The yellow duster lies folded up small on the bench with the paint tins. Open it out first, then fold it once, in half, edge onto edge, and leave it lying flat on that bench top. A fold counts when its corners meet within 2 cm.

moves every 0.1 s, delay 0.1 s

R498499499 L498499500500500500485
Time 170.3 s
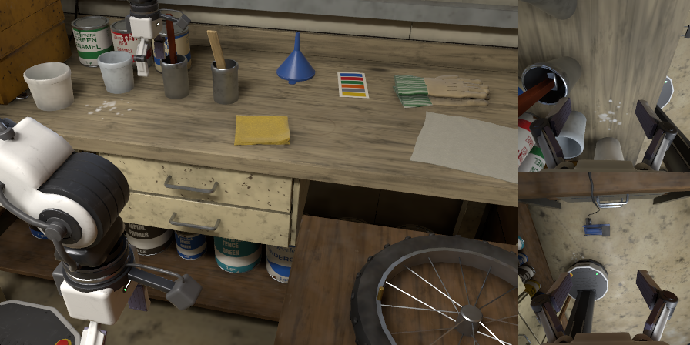C536 R459625334500600500479500402096e389535349 L433626531500600500479500402096e368549570

L502498494503500499500
L507497484507501497460
R499500499 L514495472513502495500
L521494462517503494460
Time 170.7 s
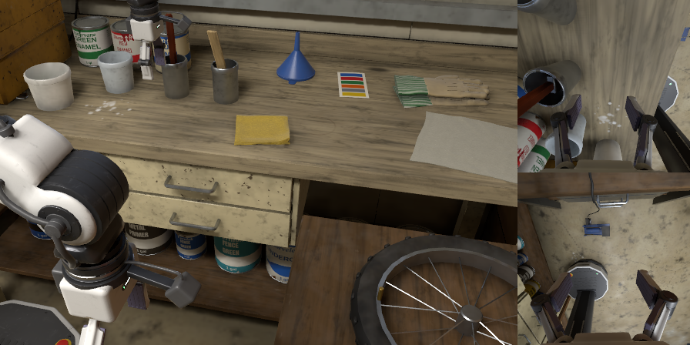C536 R458625335500600499479499402096e389535349 L435626527502600507478507403059e372540564

L528498462520504493500
L534504471521505493469
L540511485522506493500
L545517498521506493481
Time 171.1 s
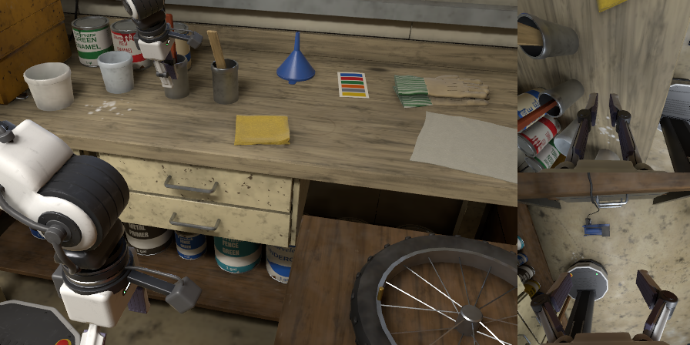C536 R459626334500600500479500402096e389535349 L447627514511593535475537411011e392516523

L544522509519505494500
L539524516516504495500
L529525522511503496500
L519523526
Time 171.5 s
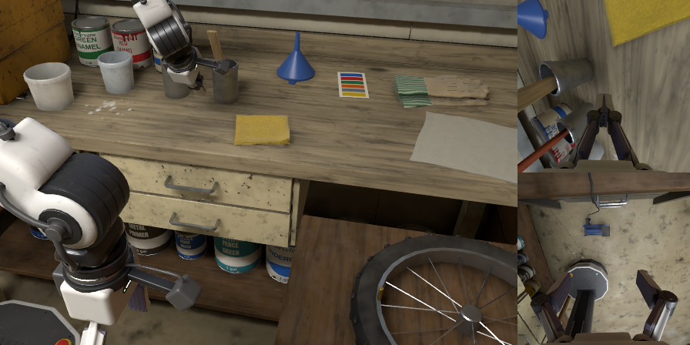C536 R459626334500600500479500402096e389535349 L463635517518582554473557423000e409525502

L511520525
L507516521
L504510514
L501504506
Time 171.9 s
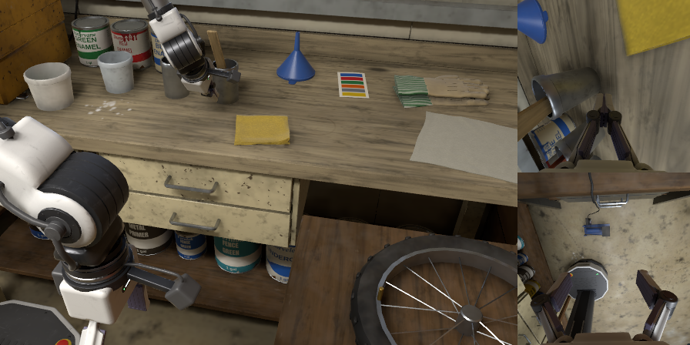C536 R459625334500600500479500402096e389535349 L469644527521579557473561426000e415535507

hold
hold
hold
hold
hold
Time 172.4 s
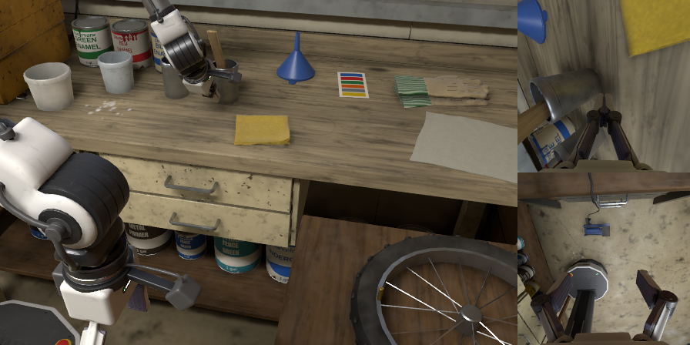C536 R459625334500600500479500402096e389535349 L469645528521579558473561426000e415536509

L498498500
L498497499
hold
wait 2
L501500506
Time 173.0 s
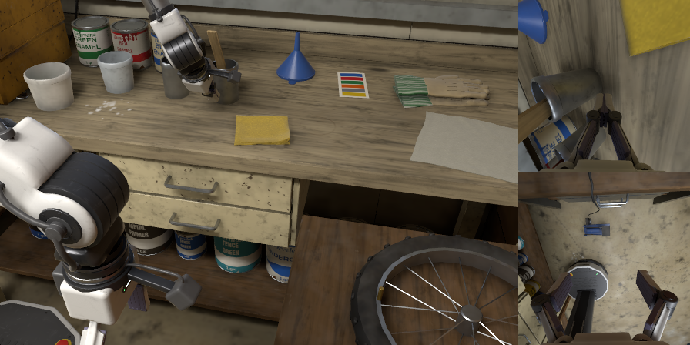C536 R459625334500600500479500402096e389535349 L469644528521579558473561426000e415536509

L504500511501501499500
L505500515
L504499515500500500500
L504499515
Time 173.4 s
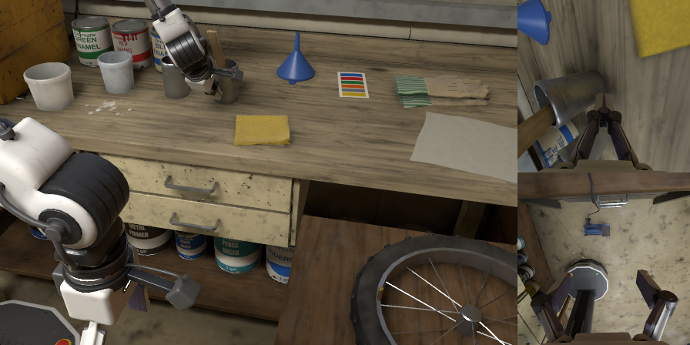C536 R459625334500600500479500402096e389535349 L471645532522578558473562427000e415537512

L504499515
L504499515
L504498514
L504499512
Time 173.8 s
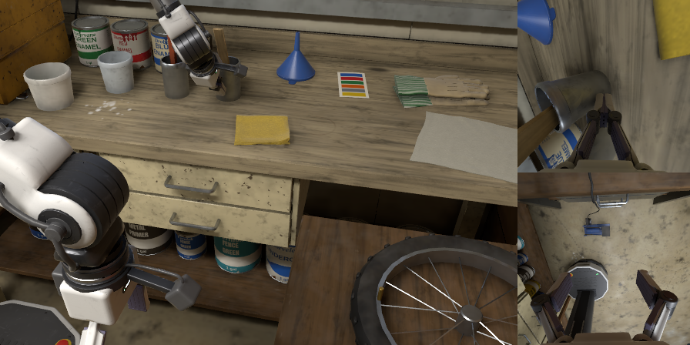C536 R459625334500600500479500402096e389535349 L473645538521579558472561426000e414539517

L503499510
L501499507
L500498503
hold
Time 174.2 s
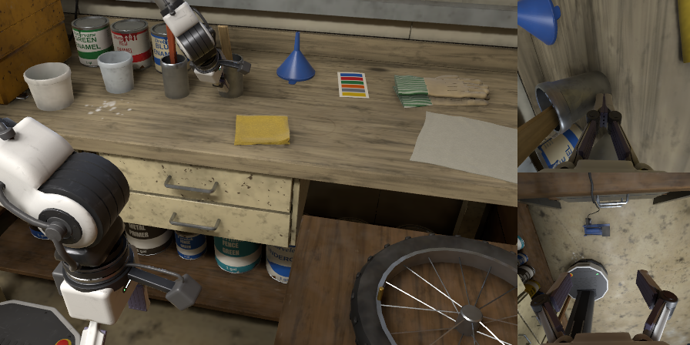C536 R459625334500600500479500402096e389535349 L475645543521579558473561426000e413540520

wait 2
L498499500
L498498498
L496495489
L495491478499499500510
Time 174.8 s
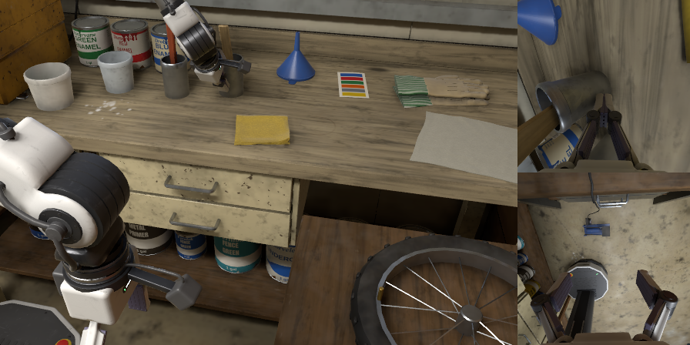C536 R459625334500600500479500402096e389535349 L475645543521579558473562426000e413540520

L501490467494496501508
L509491459488493502512
L518493456484492503500
L525495455481491503510
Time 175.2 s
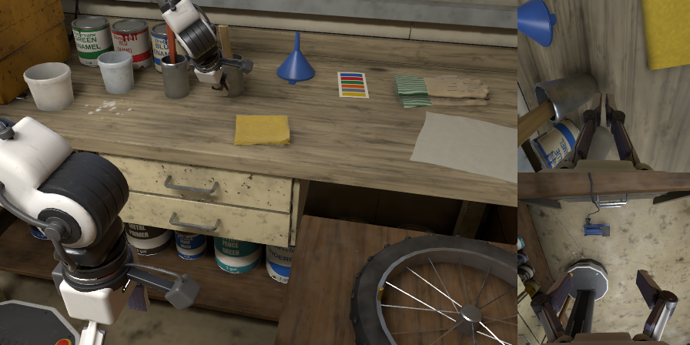C536 R459625334500600500479500402096e389535349 L476642531518583553476556421009e415537511

L528496454480490503500
L528496454480490503506
L527496454479490502500
L528496453479490502506
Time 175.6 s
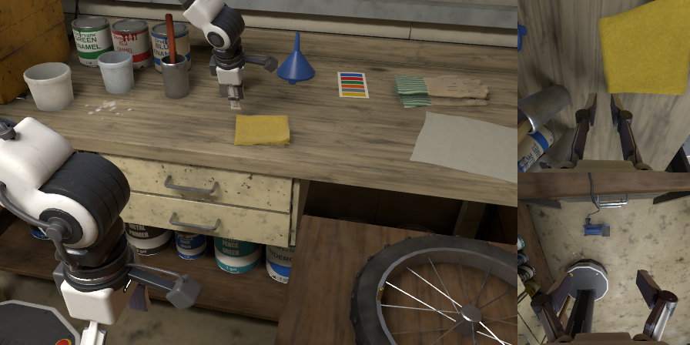C536 R459625334500600500479500402096e389535349 L487640513508594532486533407026e419540500

L527496454479490503500
L525499457480491503500
L519507468485494501500
L512515479490496500500
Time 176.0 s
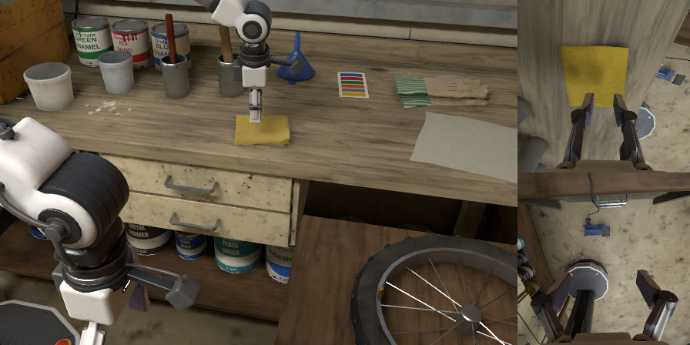C536 R459625334500600500479500402096e389535349 L498639495501600506499506400032e425552493

L504519490
L500520496498499500503
L498513499
L498505500
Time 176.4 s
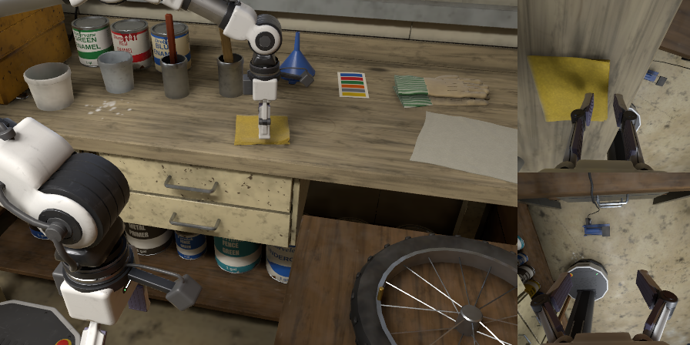C536 R459625334500600500479500402096e389535349 L502646489500600498502498400032e428562491

hold
hold
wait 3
L498500500
L498502500499500500500
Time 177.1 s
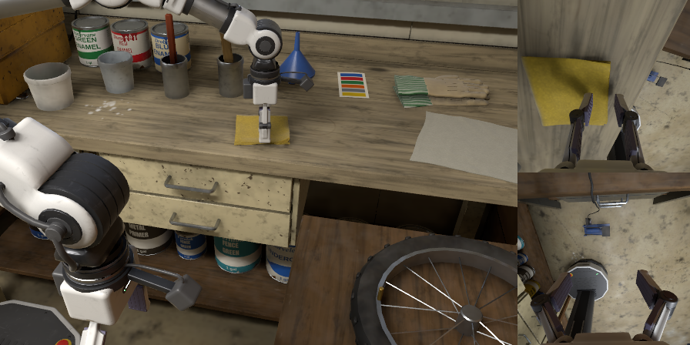C536 R459625334500600500479500402096e389535349 L502648490500600497503497400035e428563492

L498504499
L498504499
L498505500
L497505500
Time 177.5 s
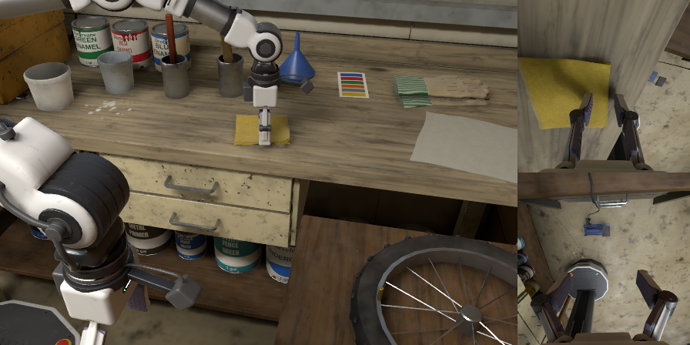C536 R459625334500600500479500402096e389535349 L502650489500600496503496400035e428564492

L497505500
L498505500
L498499500
hold
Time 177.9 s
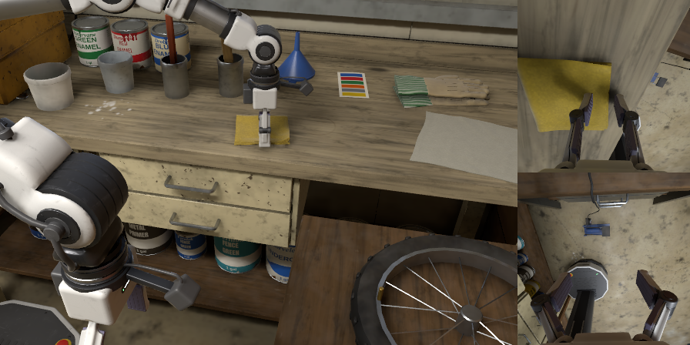C536 R458625334500600500479500402096e389535349 L502651490500600497502497400035e428565492

hold
hold
hold
hold
L498499502500500500489
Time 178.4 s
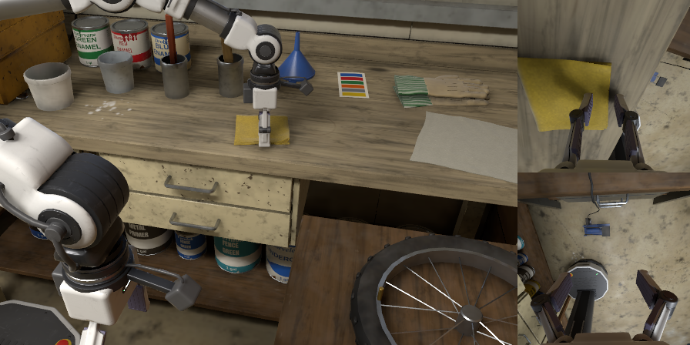C536 R459625334500600500479500402096e389535349 L502651490500600496503496400035e428565492

L498499504500500500480
L498499505
L498499505
hold
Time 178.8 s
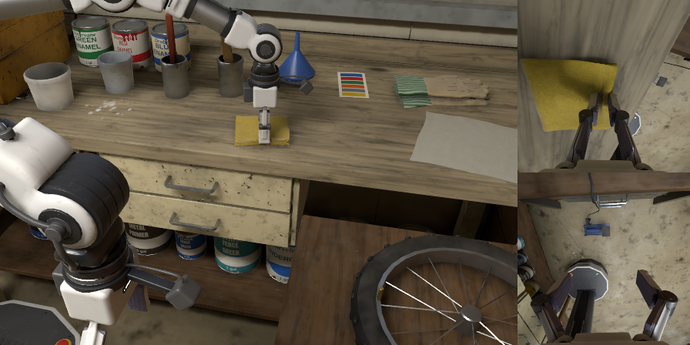C536 R459625334500600500479500402096e389535349 L502651491500600496502496400015e428565492

hold
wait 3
L497500501
hold
hold
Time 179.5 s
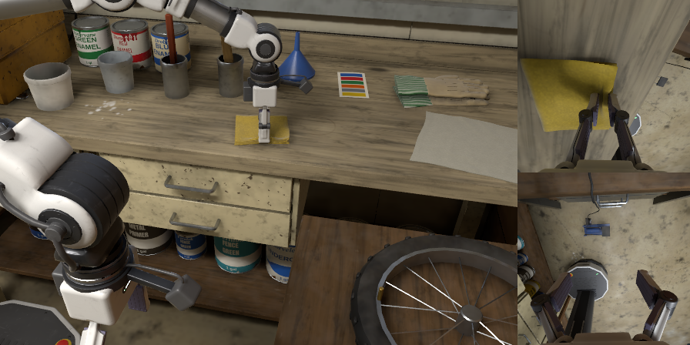C536 R459625334500600500479500402096e389535349 L502651492500600496502496400015e428565493

hold
L498500502500500499492
L498500504500500499492
L497499505500500500494
L496499504
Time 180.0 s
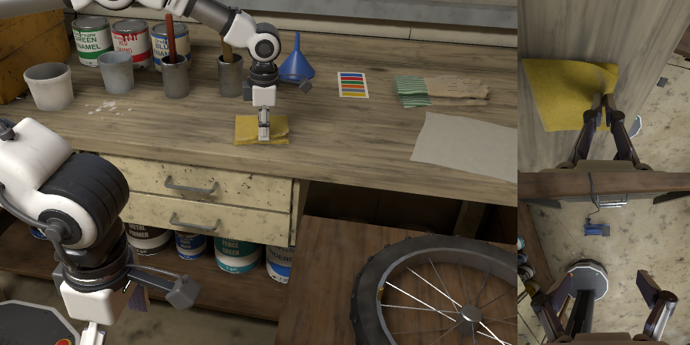C536 R459625334500600500479500402096e389535349 L502651493501600496502496400004e428564494

L487499502500501500495
L475499499500502500500
L463499496500503500500
L456499495500503500500
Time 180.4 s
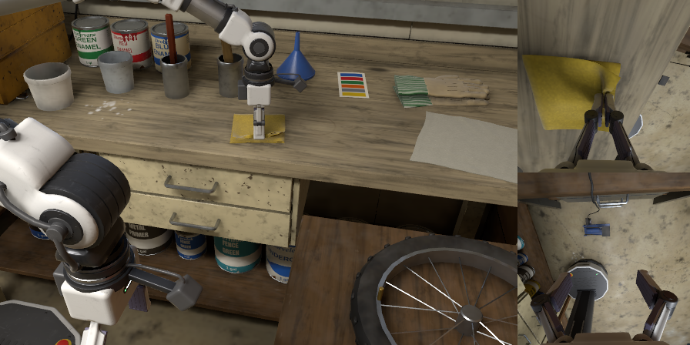C536 R459626334500600500479500402096e389535349 L497651494500600496501496400002e427558496

L453499494500504501500
L452499495500504501500
L454499495500504501500
L454499495500503501500
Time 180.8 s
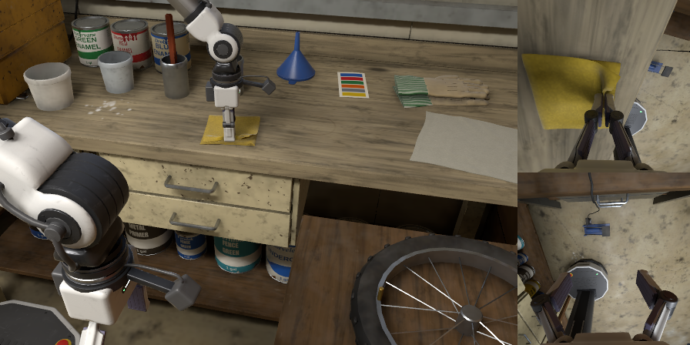C536 R459625334500600500479500402096e389535349 L479651491501600497496497400002e420542499

L456499495500503501500
L460499496500503501500
L467499497500503501500
L475500498500502501500
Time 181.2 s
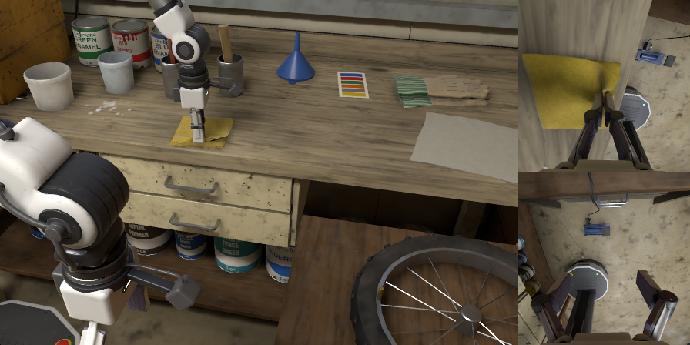C536 R459625334500600500479500402096e389535349 L462651489501600497491497400002e415533502

L485500499
hold
hold
hold
